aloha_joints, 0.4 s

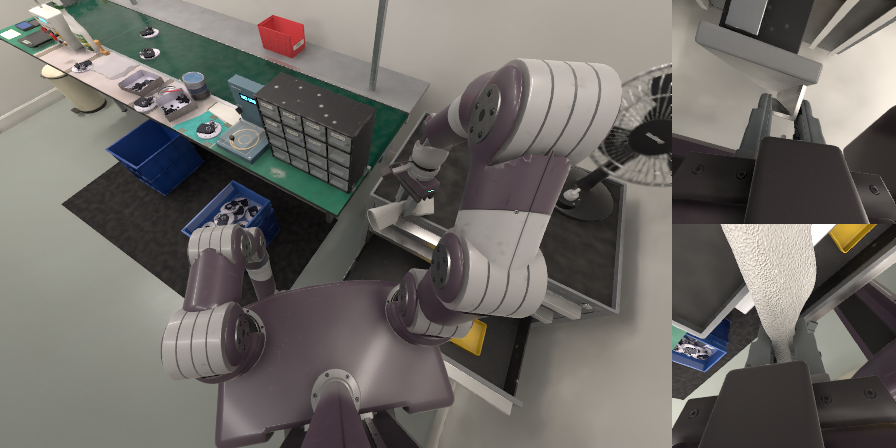R joints 15 2 28 111 7 50 53, 327 -242 368, -15 13 -98, -95 -30 10, 23. L joints -1 94 47 65 -98 -82 71, 156 -32 65, -21 -98 -7, 11 -9 99, 26. Torso joints 737. Base. Camera 5 -11 930, 47 -7 -88, -15 -99 0
[-0.019, 1.644, 0.817, 1.143, -1.710, -1.425, 1.243, 0.28, 0.269, 0.032, 0.483, 1.945, 0.116, 0.866, 0.917, 0.24, 0.737, 0.000, 0.000, 0.000]

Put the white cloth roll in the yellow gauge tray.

[-0.119, 1.615, 0.800, 1.154, -1.588, -1.449, 1.300, 0.00, 0.255, -0.028, 0.505, 2.037, 0.124, 0.818, 1.225, 0.19, 0.737, 0.000, 0.000, 0.000]
